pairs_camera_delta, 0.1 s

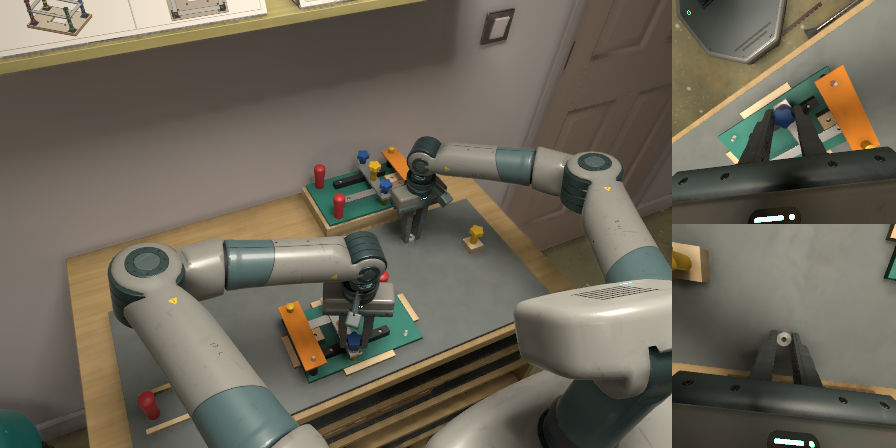R 192 29 1351, -3 70 72, -91 28 -30, 22. L 37 235 1063, -3 69 72, -100 -3 -1, 32. Base. Camera 1014, 3 -69 -72

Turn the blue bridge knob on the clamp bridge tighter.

R: position x=+0 y=+1 z=+1 grip=-6 | L: position x=+0 y=+1 z=+0 rotation rx=-0.7 ry=+15.9 rz=+16.6 grip=-6 | base forward=+0 left=+0 turn_left=+0.0
